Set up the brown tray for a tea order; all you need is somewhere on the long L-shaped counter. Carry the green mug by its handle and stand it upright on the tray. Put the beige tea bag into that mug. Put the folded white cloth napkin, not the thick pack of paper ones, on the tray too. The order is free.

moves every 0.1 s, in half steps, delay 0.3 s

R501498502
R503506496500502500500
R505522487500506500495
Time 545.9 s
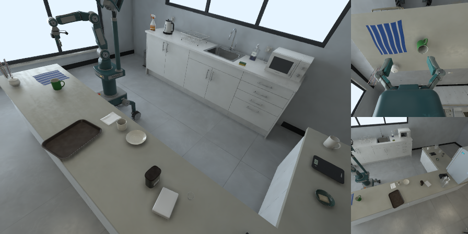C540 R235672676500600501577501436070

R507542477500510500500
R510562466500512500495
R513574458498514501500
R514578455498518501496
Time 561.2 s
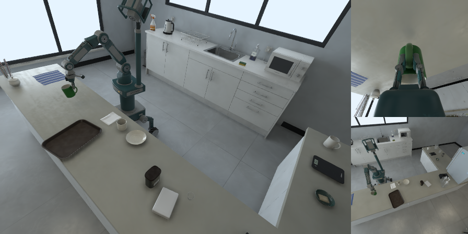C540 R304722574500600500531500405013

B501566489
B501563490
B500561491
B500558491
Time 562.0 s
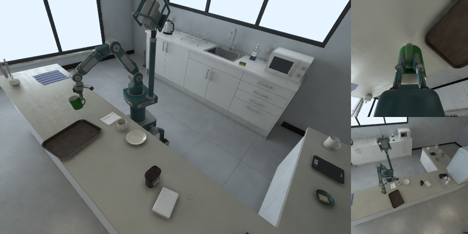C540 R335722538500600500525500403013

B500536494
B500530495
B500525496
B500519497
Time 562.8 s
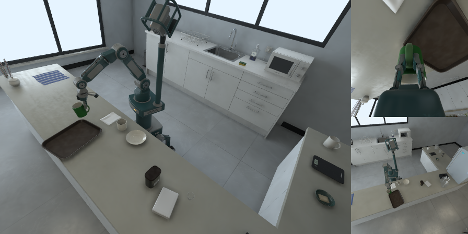C540 R352722516500600500521500402013

R500504500497492504500
R498514496496484506500
R497522493495478509500
R496528491494472512500
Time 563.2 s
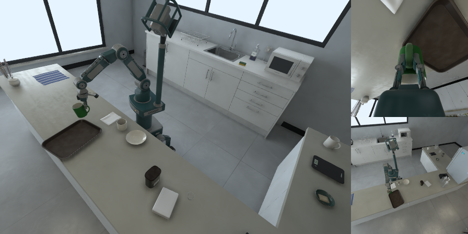C540 R352722516500600500522500402013

R496534491494468512500
R494534492493466512500
R493534495493466512500
R493532495493468512500
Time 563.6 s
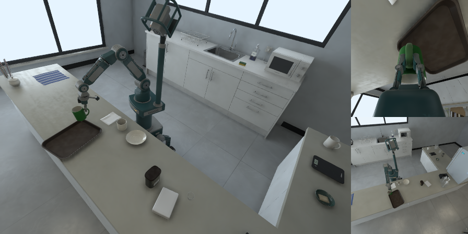C540 R351728513493600496540499408013

R495532494493470512500
R496530495494474512500
R499534498496484506500
R500538500
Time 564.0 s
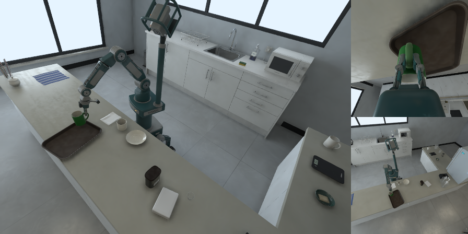C540 R350737511487598488563499422013

R499530503
R499518503499500503500
R501508502
hold
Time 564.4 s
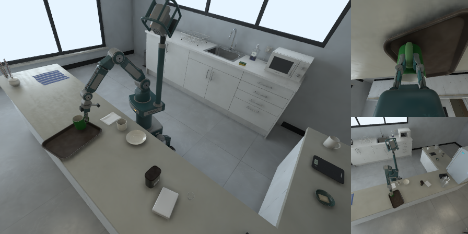C540 R350746510485598485570500429013

R501500502
hold
hold
hold
R499502503
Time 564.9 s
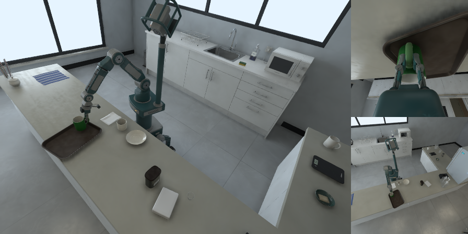C540 R349748510483597485570501429013

R499504503
hold
R501502502501500497529
hold
hold
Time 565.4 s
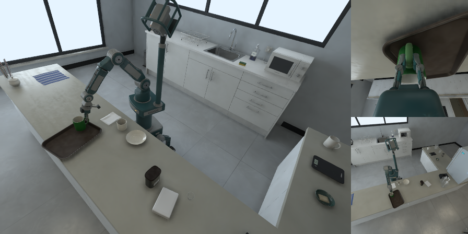C540 R349749510484597484570500429013

hold
hold
hold
hold
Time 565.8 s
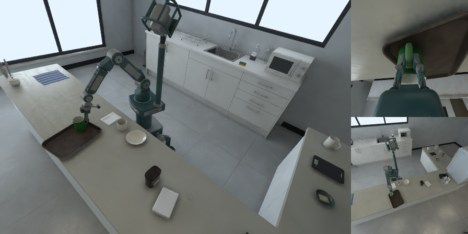C540 R349749510484598485570500429013

hold
R502494504
R503476507
R508456512
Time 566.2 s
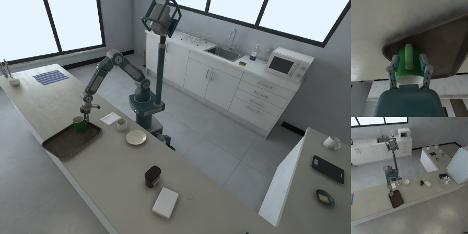C540 R349749510485598485570500429042

R518440518
R528436526500498500505
R546456545505496496500
R563480558508492494509
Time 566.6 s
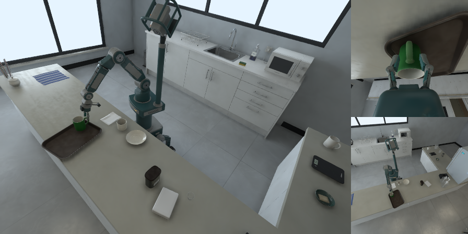C540 R351743512485598485570500429042

R571494566508492494500
R573500569507492492505
R573504569509492491500
R574504566509492491505
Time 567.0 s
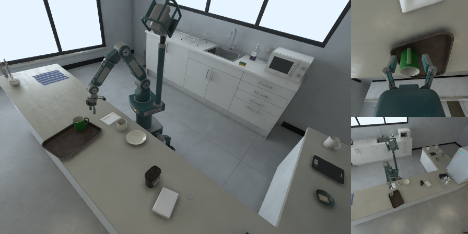C540 R362736522488599488573501432052

R575504568509492491500
R572504567510492493504
R568502563508492494500
R560502556505492493500
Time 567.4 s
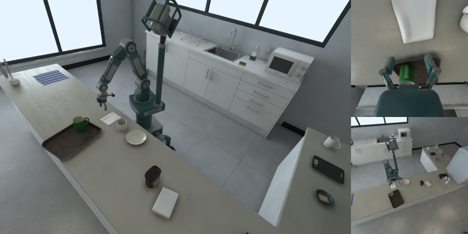C540 R378737536494600493577500436062

R543500539505496496500
R525500524505498496500
R513498514
R506498508
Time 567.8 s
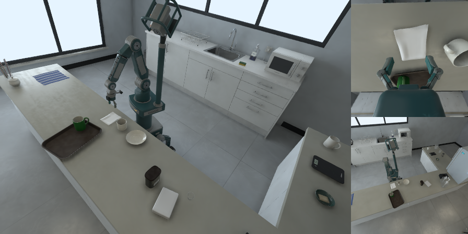C540 R393738549499600498581500441065

hold
hold
hold
hold
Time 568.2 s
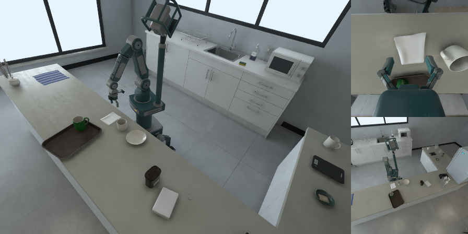C540 R395738551500600500581500441065

R500498500
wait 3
R493516490500496500500
R484538476500494500500
R478552468500494500500
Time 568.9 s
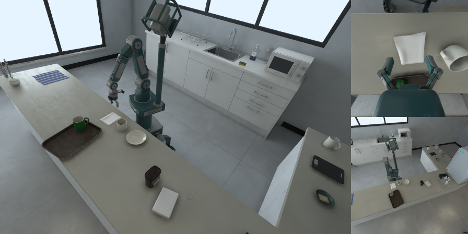C540 R395738551500600500581500441065

R476560463498492501500
R476564463498492501500
R478562468500492500500
R486556480
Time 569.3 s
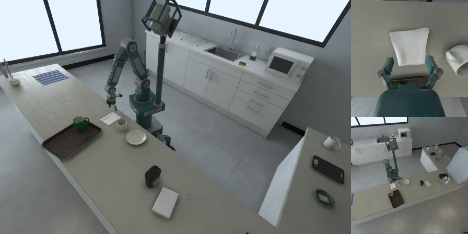C540 R391747545501600500583500445065

R495548494
R498536501
R499524503
R501512502
